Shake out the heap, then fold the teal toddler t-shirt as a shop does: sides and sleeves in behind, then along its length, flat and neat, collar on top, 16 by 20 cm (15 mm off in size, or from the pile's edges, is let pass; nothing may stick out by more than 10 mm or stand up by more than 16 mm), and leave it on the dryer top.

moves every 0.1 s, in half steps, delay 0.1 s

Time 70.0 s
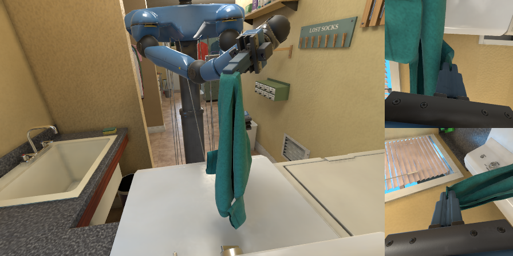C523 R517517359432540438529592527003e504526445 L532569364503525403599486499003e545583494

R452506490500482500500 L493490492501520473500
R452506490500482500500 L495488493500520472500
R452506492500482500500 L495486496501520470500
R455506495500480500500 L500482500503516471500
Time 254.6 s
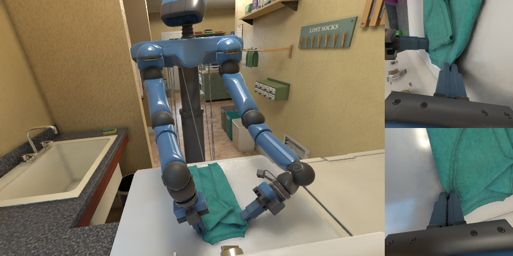C523 R496636349525597503596475513006e462570424 L530632354420557482557582505003e563582441

R504500501502500488500
R504502501502500491500
hold
R502500501
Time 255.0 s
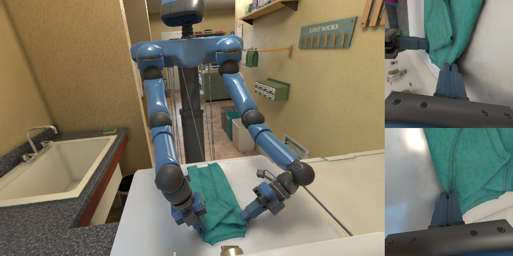C523 R497636349534594505593466513003e460571424 L530632354420557482557582505003e563582441

R502500501
hold
hold
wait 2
R497494500499500492500 L502498501497502497500
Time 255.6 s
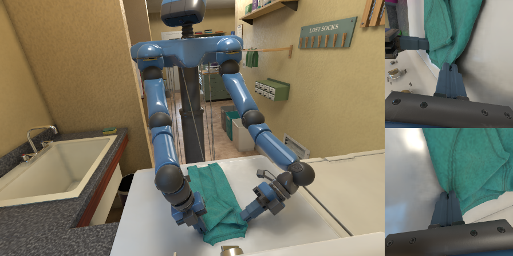C523 R497636349534594505593466513003e460571424 L530632354420557482557582505003e563582441

R494490501497498485500 L504496501493504497500
R492486501495494478500 L503496503487506494500
R490482502491490473500 L503494503482508493500
R492484504487486472500 L502492504478510495500
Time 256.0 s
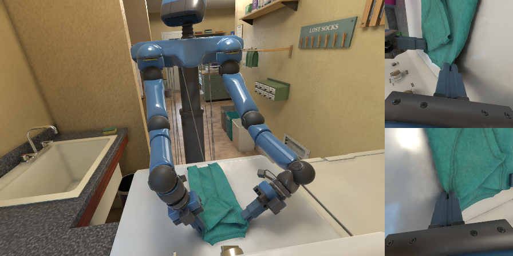C523 R496634349543590503589457516003e456576426 L531631354421558481559580499003e563584443

R495486503482484475500 L502492504477512497500
R497486503480484477500 L502492504477514497500
R499488504479482478500 L502492504477514497500
R498488506479482478500 L502492504477514497500
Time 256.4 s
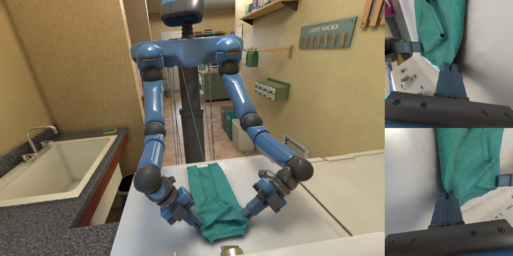C523 R495631350560580498577444532003e451584430 L531630354421557478561577480002e563587445

R498488506480482477500 L501492506475514496500
R498488506480482477500 L498490506475514496500
R498488509479482478500 L499492507477514497500
R500488510478484480500 L501490506477514497500
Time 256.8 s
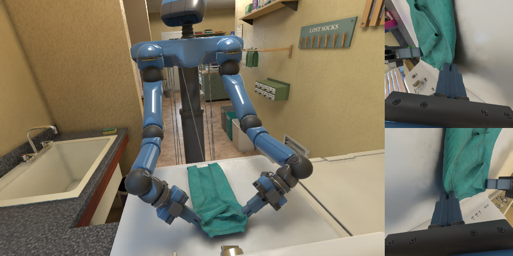C523 R495628351573569496561439550003e447589434 L531628355420555476560569460002e563590448

R500488510475484483500 L501490508474514497500
R501486511474484487500 L500490510471516497500
R500484513472484490500 L500488510470516499500
R499484514469484491500 L498484512470516499500
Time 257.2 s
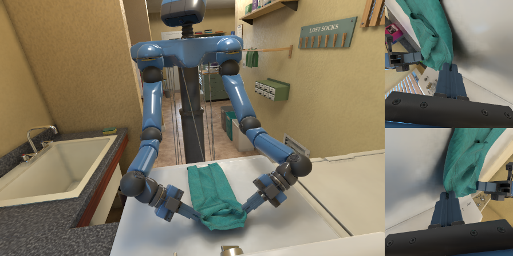C523 R495626353581558493546443568003e444593437 L532626357418552475556559441002e563593450

R497486516469486491500 L497486516470518499500
R499484517470486489500 L497484516470518499500
R499484517472484490500 L497484516470516499500
R498484519471484492500 L499486517469516501500
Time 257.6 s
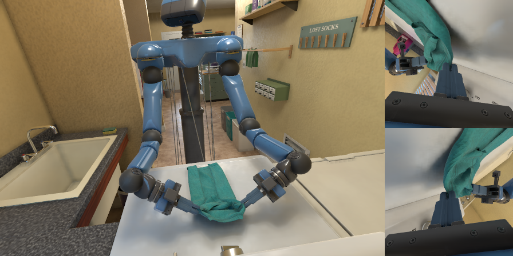C523 R494622356586550490534458584003e443598442 L531623360415547474547542423002e563596453

R499484520469486491500 L499486517469518501500
R498486522469486491500 L499488517470518499500
R497488520469486491500 L498488519470516499500
R499490520469484491500 L498492519470516499500
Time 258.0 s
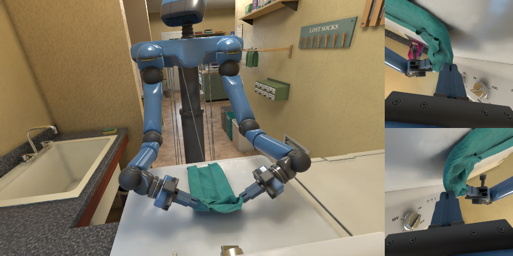C523 R494619361590542489522477595003e442602447 L531620363412541475536523410002e564599456

R499492520471484492500 L499494517470516499500
R499494520471486495500 L500496516470518499500
R499498520473488499500 L499496517471520497500
R499500520472488503500 L499498517473520496500
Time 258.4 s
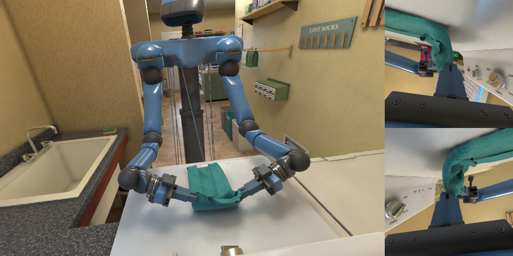C523 R494617365593535490511499599003e441605450 L531619367409535477525501403002e564600458

R498498522472490503500 L500500516471518495500
R498498522472490503500 L500500516471518495500
R498500522470488502500 L499498517473518496500
R499498520470488502500 L500498516473520496500
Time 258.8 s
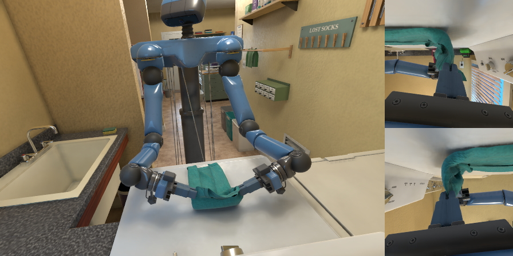C523 R494617369593535490502520598003e441608454 L531619371408534483510479403002e565600458

R501500521472490503500 L500500516471520495500
R501500521471490505500 L500500516471518495500
R502498522471490505500 L499502517471518495500
R501498524472488503500 L499500517471520495500
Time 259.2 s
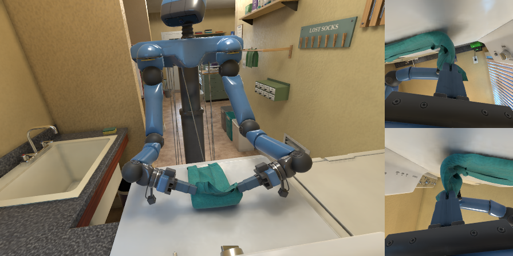C523 R494617374593536490494542591003e441610458 L531619374407534489496458409002e565600458

R500500523472488503500 L500500516473520496500
R500500523470490502500 L502502517473520496500
R501500524472490503500 L502502517471518495500
R501502524473490504500 L501502518470518496500
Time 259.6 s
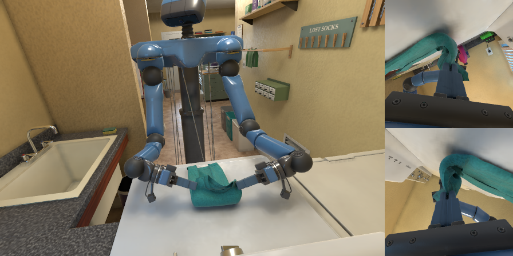C523 R494617379593536490485560579003e441613463 L531619378406535495481440422002e565600458

R501502524472488506500 L501504518471520497500
R502508527472490506500 L501506518473522496500
R501510524474490507500 L501506518474520494500
R502508520479492504500 L500506516480516497500
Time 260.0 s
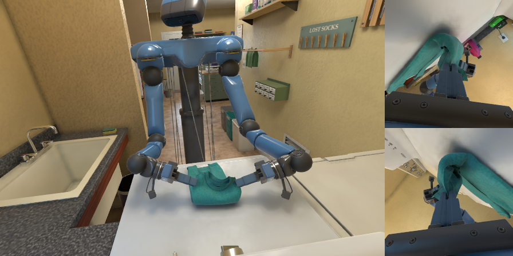C523 R494618384592538489477574563003e441615468 L531620381407537501469425441002e565600458

R502504514485494503500 L500504510486510499500
L501502506493506499500
hold
hold
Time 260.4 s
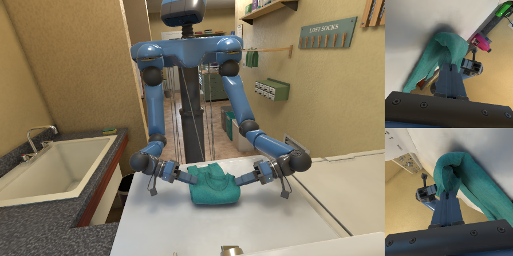C523 R495620387591539489472580553003e442617471 L531621384408539505464420453002e565600458

hold
hold
L500498500
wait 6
R501504506494498501500 L500502503493502499500
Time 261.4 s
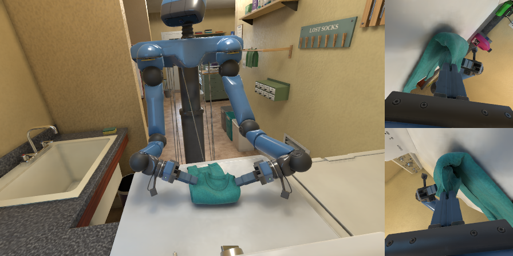C523 R495620387591539489472580553003e442617471 L531621384408539505464420453002e565600458

R500508513488496503500 L501506508488506498500
R502510520483494505500 L502508514484510497500
R502512522482492506500 L501508518481514498500
R501512524481492505500 L501508521478514498500
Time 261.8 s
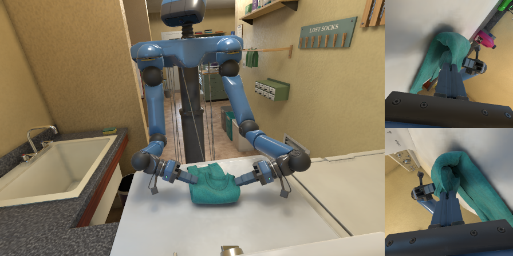C523 R495622390591541488468584545003e442618474 L532622386409540506460416463002e565601459

R498510524481492505500 L498508524480512497500
R497508526486490504500 L497506526484508497500
R496506527491490505500 L495504529491502498500
R493506528492490504500 L495504535494498498500
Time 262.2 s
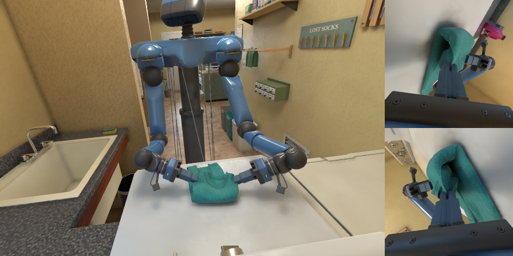C523 R495624396590543489462587532003e442619479 L531624391410543507457413477002e564604463

R493506528493490502500 L496504537494498498500
R493504528495490503500 L493502538494498498500
R492502527496492505500 L491500537494496498500
R491502524497490503500 L491500537497494497500
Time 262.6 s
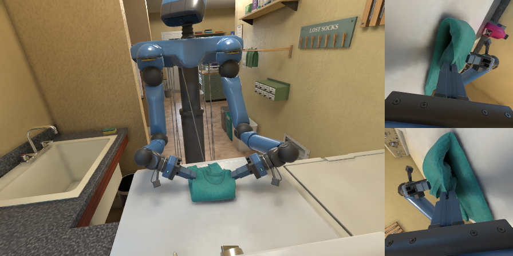C523 R493625402589545494457587525003e442620483 L530625400411545502455413480002e561612475

R492500522499488502500 L490500535498494499500
R490498522499486502500 L489498532498492499500
R488498521499486502500 L489498532498492499500
R488498518499488502500 L487498533500492500500
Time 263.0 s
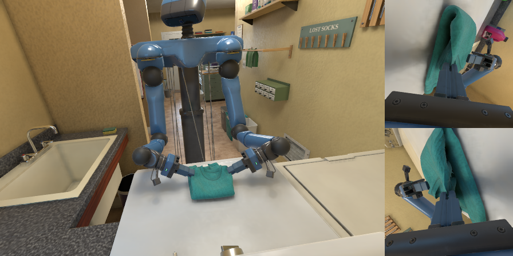C523 R491625407589546501454587520003e441620483 L528625407411546497455413479002e559616482

R486496517499488502500 L485496532500492500500
R487496513499490502500 L487496526500494500500
R492498509500494500500 L492498517500496500500
R497498503 L497498507
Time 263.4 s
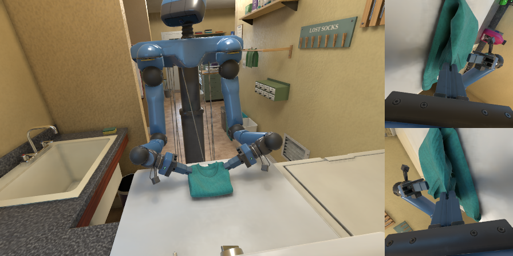C523 R488624410588547507452586516003e441620482 L525624413412546492456413476002e556619491

hold
hold
hold
hold
R499498504 L496498505
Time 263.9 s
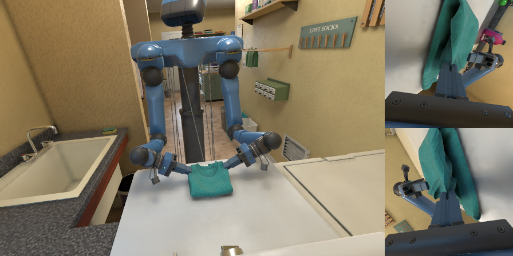C523 R488624410588547508452587516003e441620482 L525624413412546492457413476002e556619492

R498498506498498499500 L494498508
R498498509498496499500 L494498511497498500500
R498496512498496499500 L494496513
R498496512498496499500 L493496515499498502500
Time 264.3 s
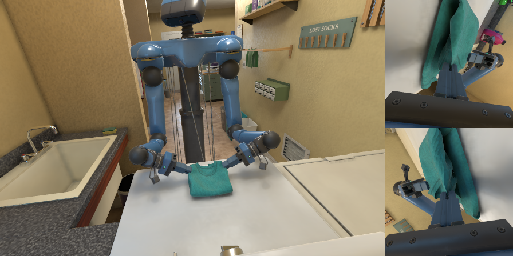C523 R488624411588546509453587515003e441620482 L524624415412546491457413476002e556620494

R497498513498496499500 L493498515497498503500
R497498513498496499500 L493498515
R499498514 L496498515497500500500
R500498510498498499500 L497498510
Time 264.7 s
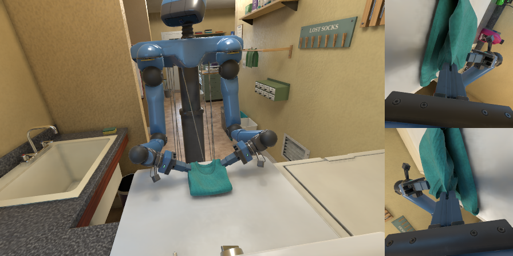C523 R488624414588546511453588513003e441621484 L523623418411545489458412477002e554621498

R499500507 L498500509
hold
hold
hold
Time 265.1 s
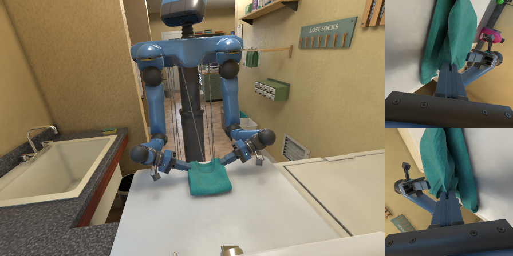C523 R488624416588545511454588512003e441621485 L522623420411545489458412478002e554621500

hold
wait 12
R500504503496498502500 L500504503497500497500
R499508504492496501500 L499508504493502497500
R499512507489494501500 L499512507490504497500
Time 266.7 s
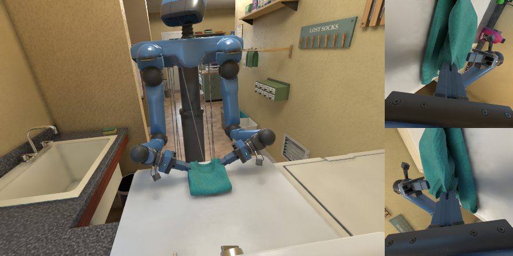C523 R488624416588546511453588510003e441621485 L522624420412546488457412479002e554621500

R499516507488492503500 L499516507488506496500
R499520504486492502500 L499520507487506494500
R497520503487492500500 L501520506488506496500
R497516503490494500500 L500516503491506495500
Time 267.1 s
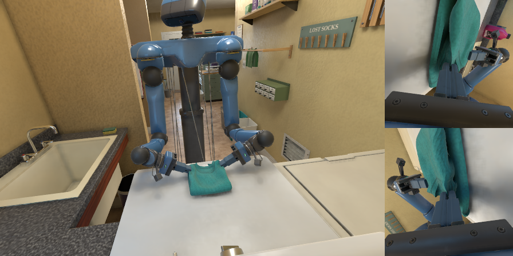C523 R487628417587548512452588499003e441621487 L522628421413547488454412489002e553622502

R499510502493496502500 L500510500493504497500
R500504500496498502500
hold
hold
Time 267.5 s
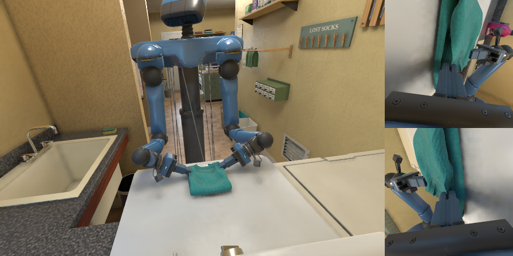C523 R487630417586549512451587494003e441621487 L522630421413548488452412494002e553622503

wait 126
R497500500 L503500503
R497500500500500500510 L506500502500500500511
R497496500 L504496501
R497492500 L500492500
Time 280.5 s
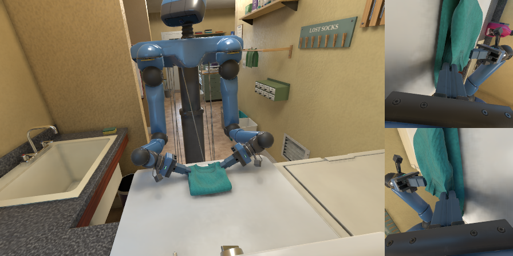C523 R487630417586549512451587494003e441621487 L523630422413548488452412493002e553622503

R500494500 L500494500
hold
hold
R497498500 L502500501
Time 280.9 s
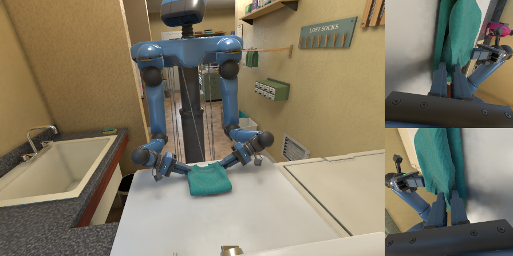C523 R487629417586549512451587494013e441621487 L523629422413548488452412493013e553622503

R488498498 L512500502
R477500497 L523498503
R470500496 L530498504
R467496497 L533496503
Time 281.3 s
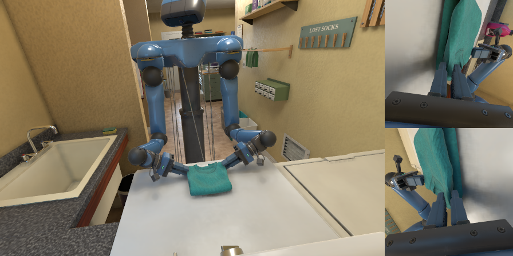C523 R483629417586549512452587494013e440621487 L527628422413548488452412494013e554622503

R467490497 L535492505
R473488496498500499500 L529488505
R485492496 L517490504
hold
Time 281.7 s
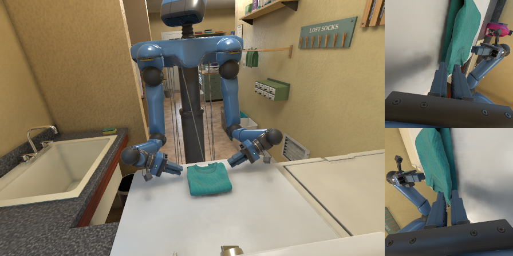C523 R477627416587548511452587493013e439621485 L533627423413548488452412494013e555621501

L500500500
hold
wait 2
R504500495503502500487 L497500495500502500487
R508502491504504501500 L495500491503502500500
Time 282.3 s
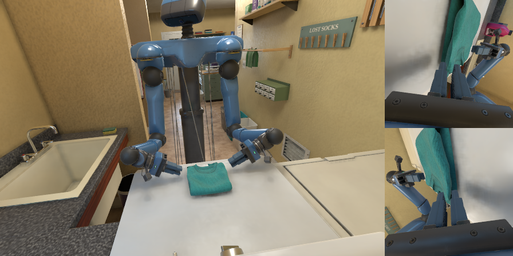C523 R477627415587548511452587493013e439621485 L533627423413548488452412494013e556621501

R512502489504504501500 L493502489
R514504488503504500500 L489504491503500500500
R515504491502504501500 L488504493
R515504494 L487504494502502501500
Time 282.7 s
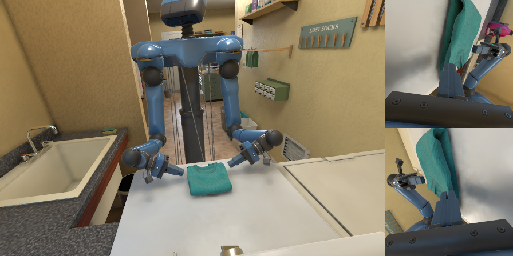C523 R479628413587548510452587497000e439620484 L531627421413549490452413492000e556621499

R515504494 L487504494
R515506494 L487504494
R514506498 L487506497
R513506500 L488506498
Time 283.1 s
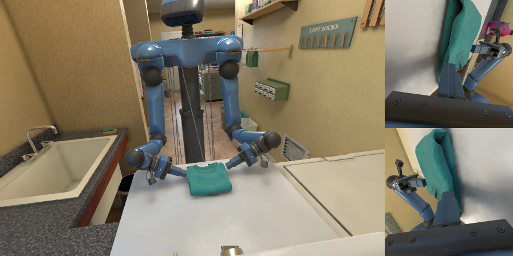C523 R483629412587549510451587498000e440620483 L528628419413548491452412492000e555621498

R510506500 L488506498
R509506502 L488506498
R510506503 L490506500
R512504502 L489506501
